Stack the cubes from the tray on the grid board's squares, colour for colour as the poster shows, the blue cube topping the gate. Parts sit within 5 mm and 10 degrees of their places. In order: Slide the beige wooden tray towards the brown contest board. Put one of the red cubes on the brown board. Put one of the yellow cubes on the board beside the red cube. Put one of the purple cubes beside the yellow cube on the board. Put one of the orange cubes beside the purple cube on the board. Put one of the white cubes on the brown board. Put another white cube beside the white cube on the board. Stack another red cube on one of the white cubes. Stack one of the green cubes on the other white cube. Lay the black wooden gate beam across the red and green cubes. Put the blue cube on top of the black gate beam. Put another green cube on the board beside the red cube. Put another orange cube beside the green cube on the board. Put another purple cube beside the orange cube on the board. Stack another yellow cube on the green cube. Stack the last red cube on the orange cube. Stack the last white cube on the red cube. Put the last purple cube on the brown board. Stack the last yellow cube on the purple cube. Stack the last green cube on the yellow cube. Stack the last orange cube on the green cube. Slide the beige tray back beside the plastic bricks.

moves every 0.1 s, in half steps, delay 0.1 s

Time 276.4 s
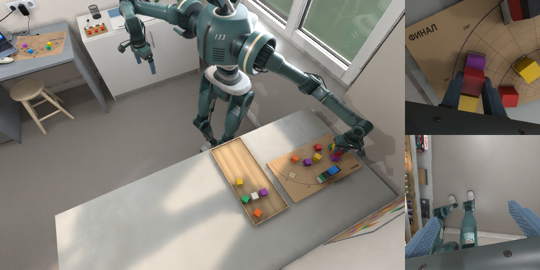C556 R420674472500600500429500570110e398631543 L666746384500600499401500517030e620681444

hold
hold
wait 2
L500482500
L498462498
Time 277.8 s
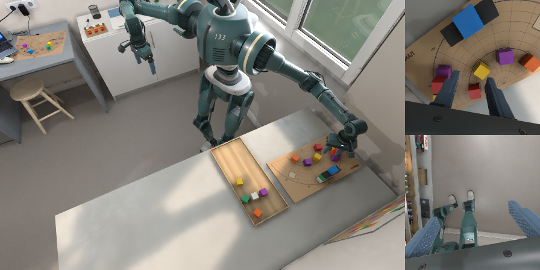C556 R420674472499600500429500570110e398631543 L641730373501600500408501539042e621681445

L404502454500524502500
L406504453500524502500
L406506455500526500500
L406508455500526500500
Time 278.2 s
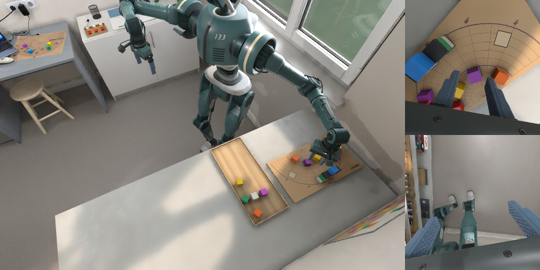C556 R420674472499600500429500570110e398631543 L621731363500600500417500556042e619683437

L404510456500526502500
L404510456498526502500
L404510456498526502500
L404510454500524500500
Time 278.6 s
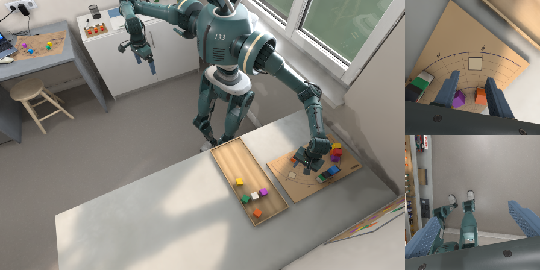C556 R420674472499600500429500570110e398631543 L603733355501600500428500569042e617683429

L406512453500524500500
L406514455500526502500e476490431
L406514455500526502500
L408516455498524500500
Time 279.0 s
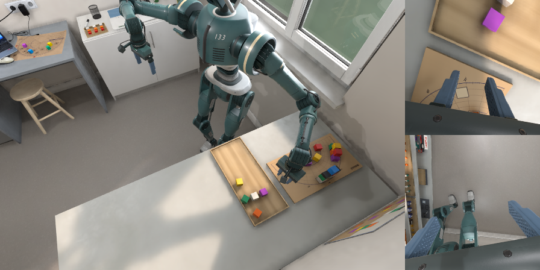C556 R420674472499600500429500570110e398631543 L580736344501600500444500583042e610682410

L406520455498524502500
L409524457500524502500
L418528462500522502500
L431532468498520500500
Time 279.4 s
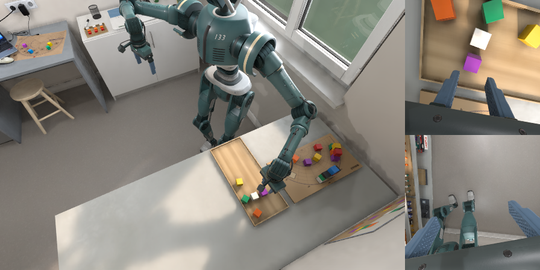C556 R420674472499600500429500570110e398631543 L561740334500600500459500591042e598683397

L452532479498514500500
L474526490
L491516495
L498506498
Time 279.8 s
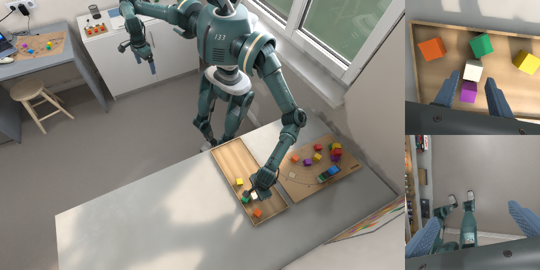C556 R420674472499600500429500570110e398631543 L552747331500600500466500594042e591686394

hold
hold
L500508500500502500500
L500520500
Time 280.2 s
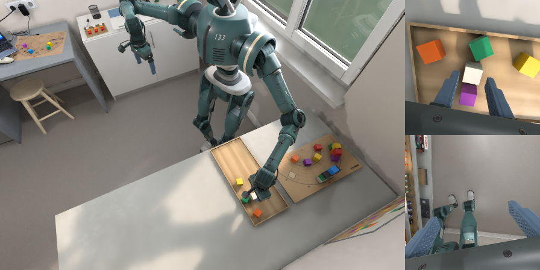C556 R420674472499600500429500570110e398631543 L552747330500600500467500594042e591686394

L500530500
L500534500
L500526500
L500516500
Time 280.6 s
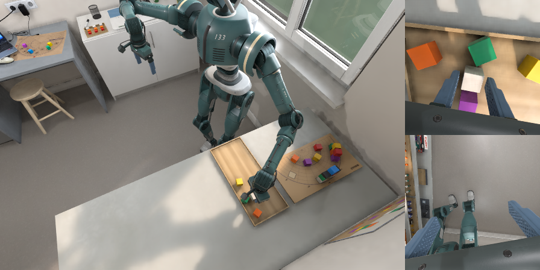C556 R420674472500600500429500570110e398631543 L552753330500600500467500594042e589688395

hold
L500502500
L500500500500500500479
hold
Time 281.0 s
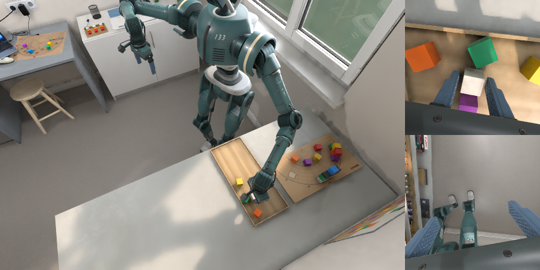C556 R420674472499600500429500570110e398631543 L552755330500600500467500594041e589689395

hold
hold
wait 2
L500484500
L502462502
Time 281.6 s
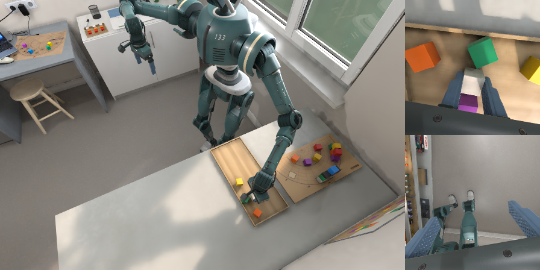C556 R420674472499600500429500570110e398631543 L552755330500600500467500594029e589689395

L517440508500496500500
L537428519500490500500
L561434531500484500500
L579450541502480500500e569472544
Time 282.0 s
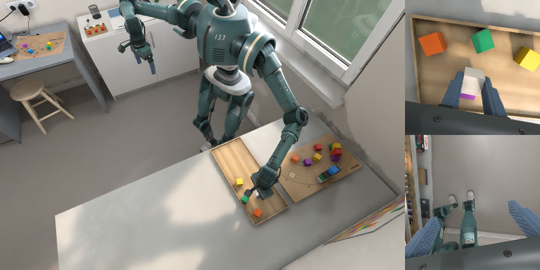C556 R420674472500600500429500570110e398631543 L557741333500600499463501593029e600682398

L587464544502476502500e563484557
L592474547502474500500e554494567
L594482549502474500500e545504572
L598484548500474500500
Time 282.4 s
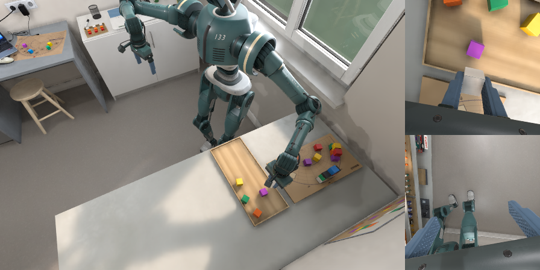C556 R420674472500600500429500570110e398631543 L576733343500600499447501585029e612680412

L598488548500474500500
L598490550502474498500
L598494550502474498500
L596496548502474500500
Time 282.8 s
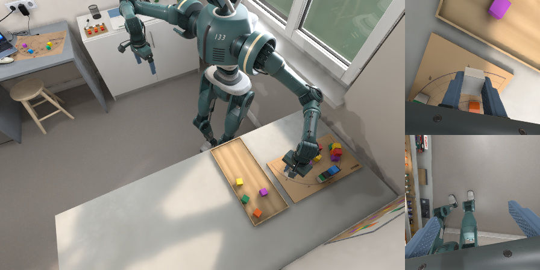C556 R420674472500600500429500570110e398631543 L596731353500600499432500574029e618682427

L596498548500474500500
L596498548500474498500
L596496548500474498500
L596498548502474500500
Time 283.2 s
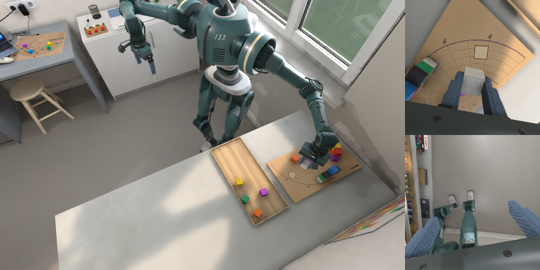C556 R420674472500600500429500570110e398631543 L615730362500600499421500561029e620682437

L596500548502474500500
L596500548500476500500
L596502548500474498500
L594504549500474498500
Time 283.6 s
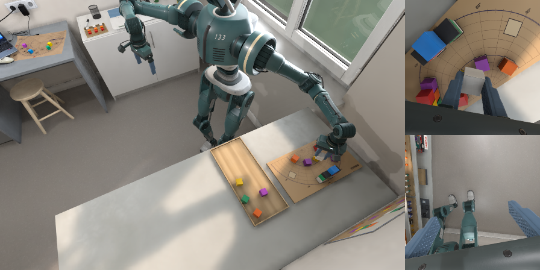C556 R420674472500600500429500570110e398631543 L638729374499600500410500543029e621680448

L592506549500476498500
L590510545500476500500e495508505
L579514539500478500500e493512495
L566520533500482500500
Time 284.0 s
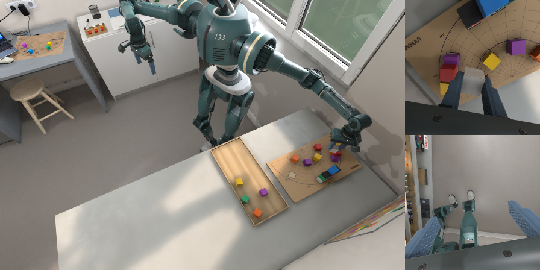C556 R420674473500600500429500570110e398631543 L657731384499600499403499526029e621680450

L548524523502488498500
L531528516502492498500
L515526506
L504520501
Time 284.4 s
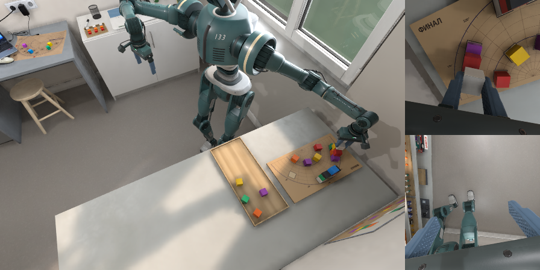C556 R420674472500600500429500570110e398631543 L666736388499600500402499518029e621680449

L500512500
hold
hold
L500502500
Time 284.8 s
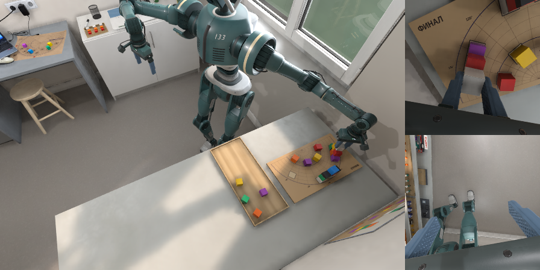C556 R420674472500600500429500570110e398631543 L666738388500600499402500517029e621681448

L500502500500500500513
hold
hold
hold
hold
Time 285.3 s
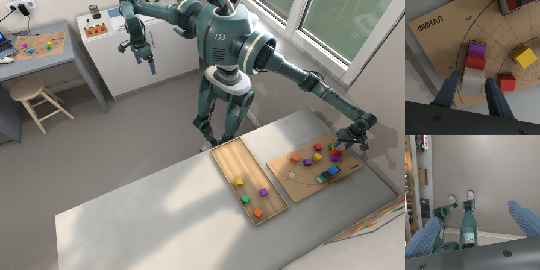C556 R420674472499600500429500570110e398631543 L667739388500600499402500517042e621681448

hold
L500482500
L498460498
L485440492500498500500
L467436485500494500500
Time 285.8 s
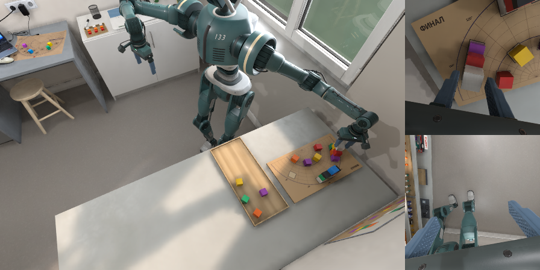C556 R420674472499600500429500570110e398631543 L666735388500600499402500517042e621680449

L441454470500490500500
L419480457500488500500
L408500451500486502500
L406508451500486502500
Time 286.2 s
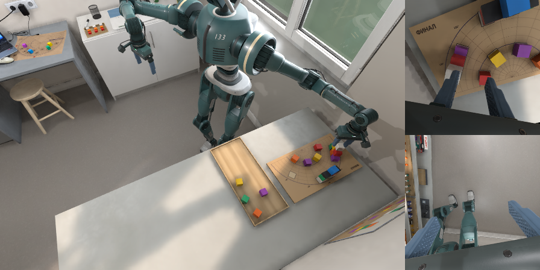C556 R420674472499600500429500570110e398631543 L652725381501600499400501510042e620682449

L404510450500486502500
L406512449500486500500
L406514451500486500500
L408516451500486500500e487516466
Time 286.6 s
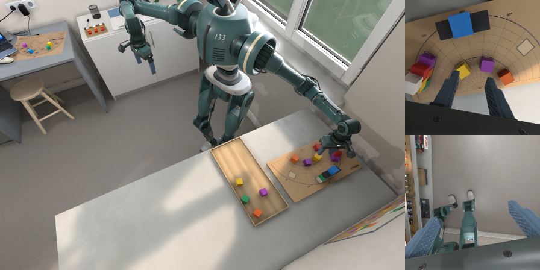C556 R420674472499600500429500570110e398631543 L632727371501600500400501499042e615688442

L408518451500486502500e495504464
L406518453500486502500e488508459
L406518453498486502500e477516455
L406518451498486502500
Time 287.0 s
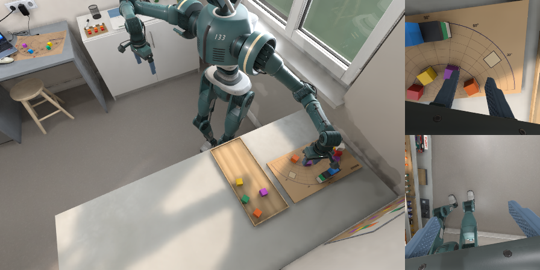C556 R420674472499600500429500570110e398631543 L615731362501600500401501490042e614689436

L408520451500486500500
L408520451500486500500
L408522453500486500500
L408524453500488502500
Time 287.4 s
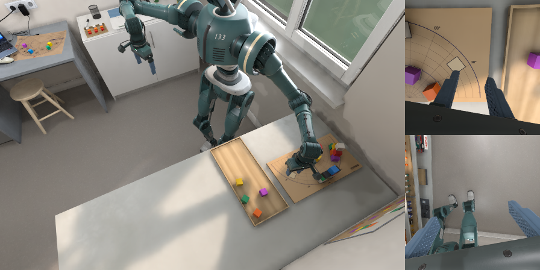C556 R420674472499600500429500570110e398631543 L592736350501600500403501478042e605694421

L408524453498488502500
L410526453498486500500
L419528457498488500500
L430530464500490500500
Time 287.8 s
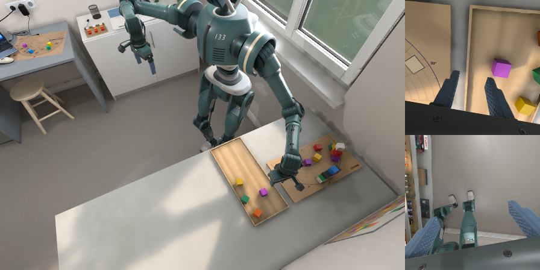C556 R420674472499600500429500570110e398631543 L575741341501600500405501469042e597696412

L452528477500494502500
L474522488498496502500
L491514495
L498504498
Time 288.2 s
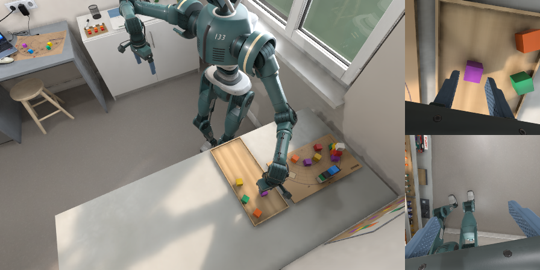C556 R420674472499600500429500570110e398631543 L564747335500600500407500464042e588698406

hold
hold
L500510502500498500500
L502520502
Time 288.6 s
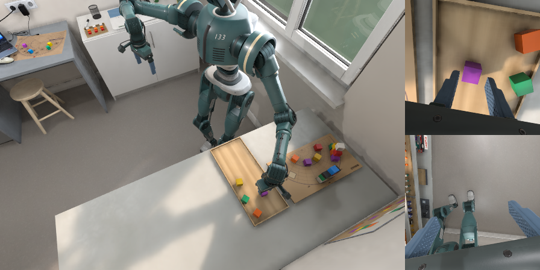C556 R420674472499600500429500570110e398631543 L564747335500600500407500463042e588699407

L502530502
L500534500
L498526500
L500516498
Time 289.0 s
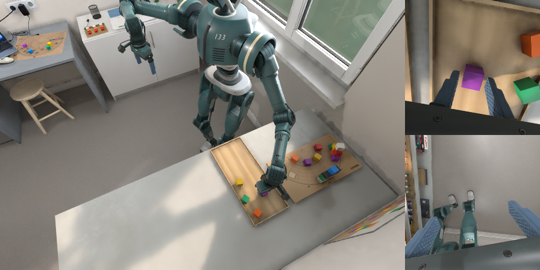C556 R420674472499600500429500570110e398631543 L564753336500600500407500463042e587700407

hold
hold
L500500500500498500500
L500500502500498500479
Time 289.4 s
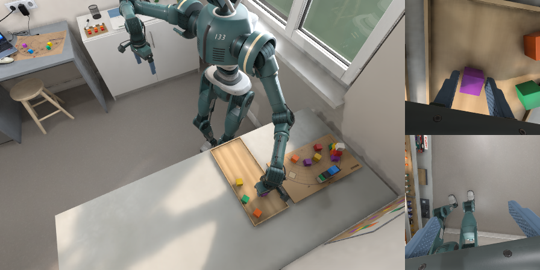C556 R420674472499600500429500570110e398631543 L564755335500600500407500463042e586700407

hold
hold
hold
hold
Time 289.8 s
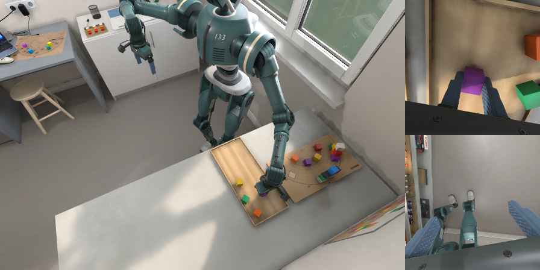C556 R420674472499600500429500570110e398631543 L564755335500600500408500462029e586700407

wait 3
L504488501
L511474506500496500500
L533466519500484500500
L557470532500472500500
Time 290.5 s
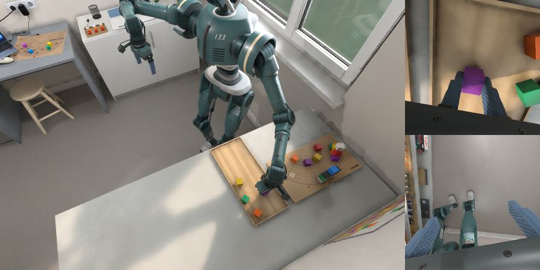C556 R420674472500600500429500570110e398631543 L566751336500600500408500460029e589700410

L571478540500468500500
L573486544502466500500
L575494543502464500500
L575496543502464500500
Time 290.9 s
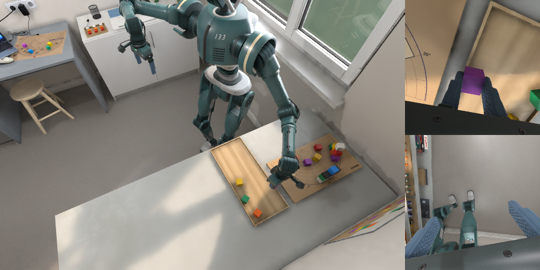C556 R420674472500600500429500570110e398631543 L581747345500600500421500439029e596701420

L575500543500464500500
L575504543500466498500
L569510540500468498500
L560514534500472500500
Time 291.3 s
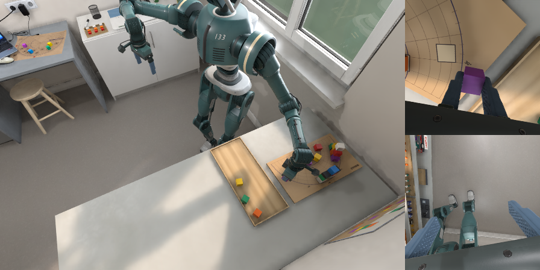C556 R420674472500600500429500570110e398631543 L597747355500600500439500421029e600702431

L542522524500480500500
L526528514502488500500
L511528508
L504520501
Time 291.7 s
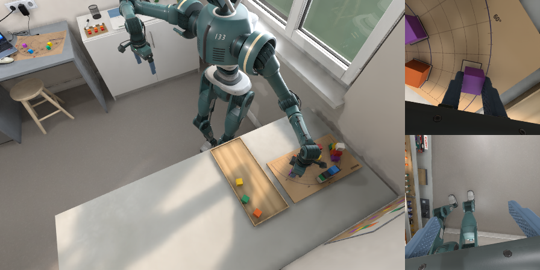C556 R420674472500600500429500570110e398631543 L605752359500600500451500413029e599702434

L500510500
hold
hold
L500502500500500500513
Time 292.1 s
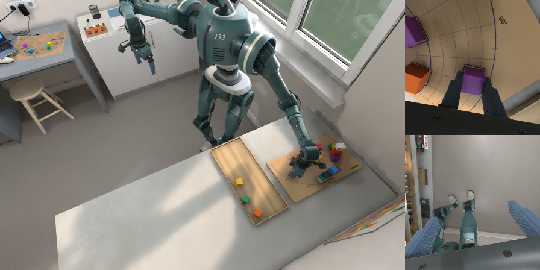C556 R420674472499600500429500570110e398631543 L605754359500600500451500413029e599703434

hold
hold
hold
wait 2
L500482498
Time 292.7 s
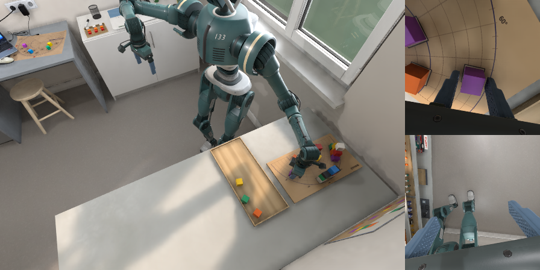C556 R420674472499600500429500570110e398631543 L605754359500600500451500413042e599703434

L496462499500498500500
L481442497500494500500
L463436495500490500500e502498490
L434448490500484500500e491504481
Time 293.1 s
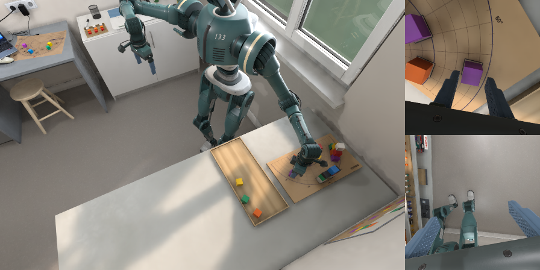C556 R420674472499600500429500570110e398631543 L603745359500600500453500412042e600702433

L411472487500478500500e491502477
L398488483500474500500e500492472
L397496485500472500500e509484464
L397500485500472502500e504484459
